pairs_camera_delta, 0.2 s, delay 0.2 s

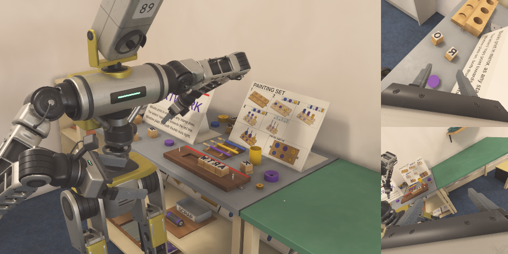R -133 112 902, 77 17 62, 48 49 -73, 110. L -105 -37 1876, -59 59 56, 45 -33 83, 60. Base. Camera 1579, 0 -93 -37

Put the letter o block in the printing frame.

R: position x=+0 y=+0 z=+0 | L: position x=-92 y=+3 z=+28 rotation rx=-0.2 ry=-20.8 rz=-9.1 | base forward=+0 left=+0 turn_left=+0.0
